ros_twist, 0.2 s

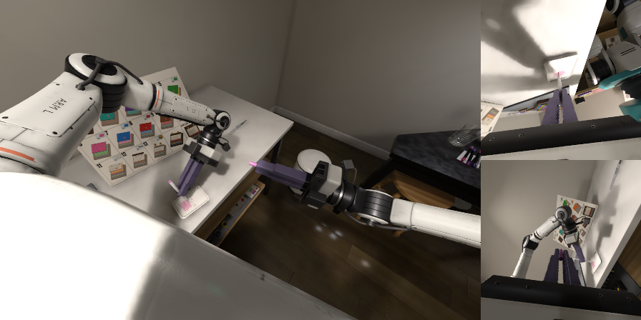R 389 83 1000, 0 100 0, 0 0 -100, 9. L 292 308 868, -84 14 -53, -27 -94 19, 8. Base. Head 24 52. Camera 139 31 1345, 57 25 -78, 41 -91 0

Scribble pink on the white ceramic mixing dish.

right_twist: {linear: {x: 0.000, y: 0.000, z: 0.000}, angular: {x: 0.00, y: 0.00, z: 0.00}}
right_gripper: {position: 0.000}
left_twist: {linear: {x: 0.007, y: 0.003, z: 0.004}, angular: {x: 0.00, y: 0.00, z: 0.00}}
left_gripper: {position: 0.000}
cmd_vel: {linear: {x: 0.000, y: 0.000}, angular: {z: 0.00}}
head: {pan: 0.00, tilt: 0.00}
